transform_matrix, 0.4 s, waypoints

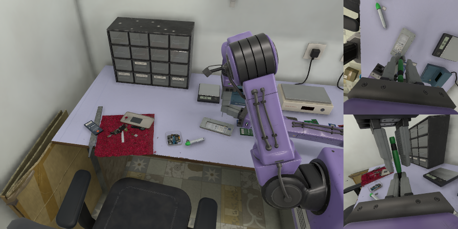R 492 355 118, 37 93 0, 93 -37 0, 8. L 494 360 160, 0 0 -100, 100 8 0, 30. Camera -282 448 756, 73 12 -67, 16 -99 0
right matrix: 0.000 0.928 0.373 0.492 0.000 -0.373 0.928 0.355 1.000 -0.001 0.000 0.118; gripper: 0.008
left matrix: -0.083 0.997 -0.001 0.494 0.997 0.083 -0.002 0.360 -0.002 -0.001 -1.000 0.160; gripper: 0.030

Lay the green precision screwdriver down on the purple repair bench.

right matrix: 0.000 0.927 0.374 0.491 -0.001 -0.374 0.927 0.355 1.000 0.000 0.001 0.119; gripper: 0.000
left matrix: -0.084 0.996 0.001 0.494 0.996 0.084 -0.002 0.360 -0.002 0.001 -1.000 0.223
